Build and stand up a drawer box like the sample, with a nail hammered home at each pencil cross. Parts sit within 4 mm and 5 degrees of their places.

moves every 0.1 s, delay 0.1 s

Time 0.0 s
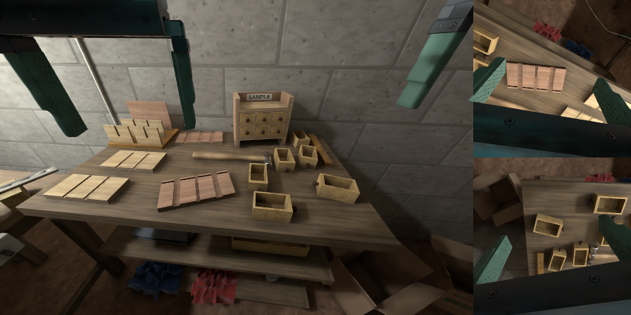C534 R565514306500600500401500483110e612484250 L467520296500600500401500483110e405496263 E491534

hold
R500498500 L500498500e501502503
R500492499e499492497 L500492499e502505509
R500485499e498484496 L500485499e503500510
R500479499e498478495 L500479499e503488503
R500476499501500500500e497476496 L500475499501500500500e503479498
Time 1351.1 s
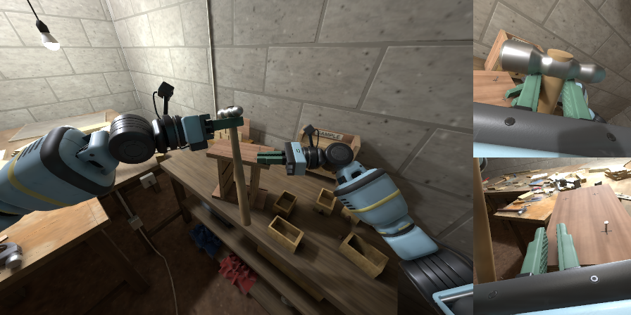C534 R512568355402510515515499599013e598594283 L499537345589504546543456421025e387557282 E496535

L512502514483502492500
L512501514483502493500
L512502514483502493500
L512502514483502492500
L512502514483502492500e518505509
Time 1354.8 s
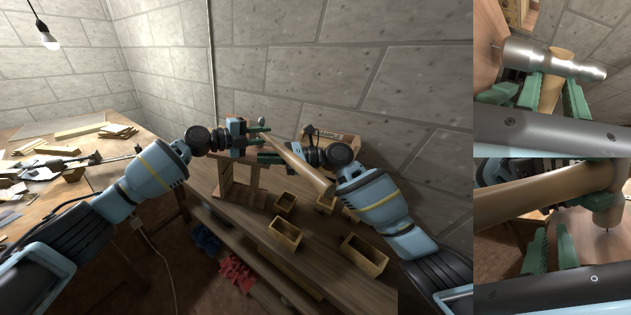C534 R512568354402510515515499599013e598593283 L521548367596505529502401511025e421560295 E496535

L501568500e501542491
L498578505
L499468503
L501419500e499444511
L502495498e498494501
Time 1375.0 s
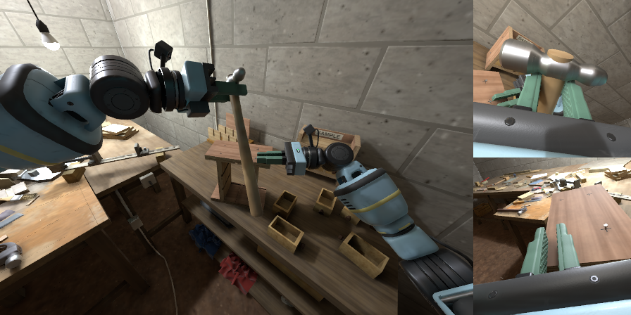C534 R512568355402510515515499599013e598594283 L499523348585517550549441436025e390538284 E496535

L512513513484505494500
L512511512484504493500
L512512512484504493500
L513511513484505493500
L513512513484505493500
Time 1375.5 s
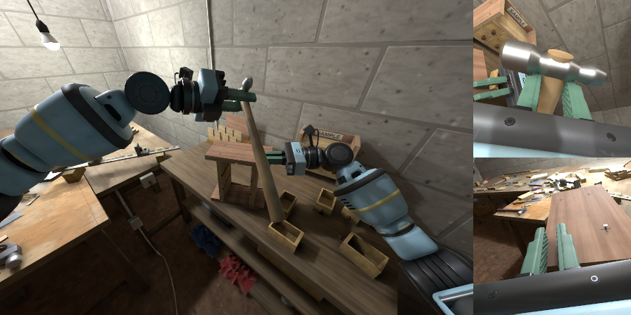C534 R512568355402510515515499599013e598594283 L506530354591519537536419454025e401547291 E496535

L512511513484504493500e519510508
L512511513484504494500e520509507
L512510513484505494500
L513511513483505493500
L512511513483504493500
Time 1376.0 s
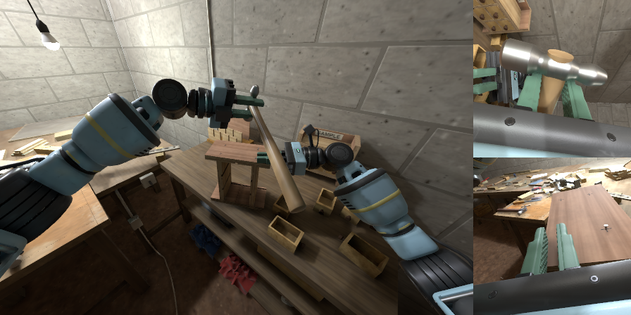C534 R512568355402510515515499599013e598594283 L513536360596516522521405478025e413554295 E496535

L512511513484504494500
L512511512485504494500
L511511512485504494500
L509515510488503495500
L506519507492502496500
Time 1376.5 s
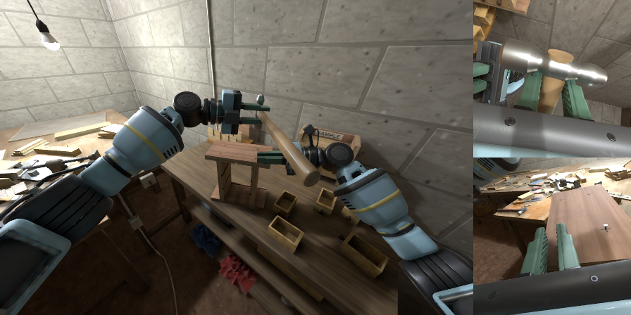C534 R512568355402510515515499599013e598594283 L519542366599510511509401506025e427558297 E496535

L503520505495501498500e506508499
L501517503
L500510501
hold
hold
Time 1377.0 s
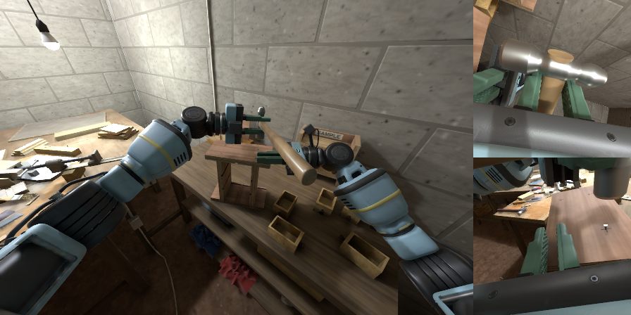C534 R512568354402510515515499599013e598594283 L520550367599508509507401511025e429561297 E496535

hold
hold
hold
L500499501
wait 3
L500467499499500503500
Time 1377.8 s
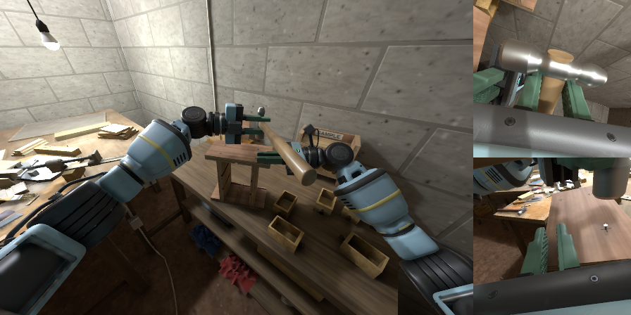C534 R512568354402510515515499599013e598594283 L520549367599508509507401511025e429561297 E496535

L500449496498500506500
L501513497499500505500e495499499
L501600502e495553492
L499552504e497530497
L499430501e503460506
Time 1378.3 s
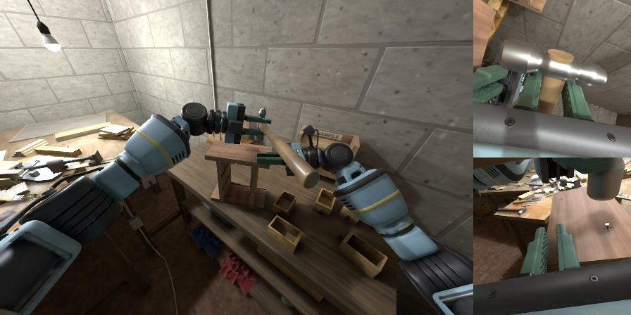C534 R512568355402510515515499599013e598594284 L521559366599511509510401511026e427565296 E496534

L500440501e502461506
L502548498e499526497
L499582504e497548494
L498480504e500488502
L500422501e504450507
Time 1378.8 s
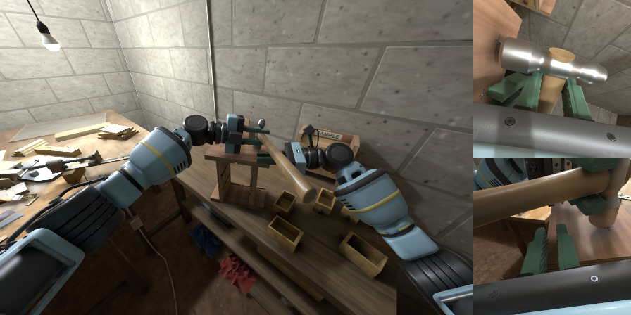C534 R512568354402510515515499599013e598593283 L520558366599513509512401512025e427560296 E496534

L503496497e500497500
L501588501e498551493
L497531506e498520498
L499419502e503452506
L502457500e501471504
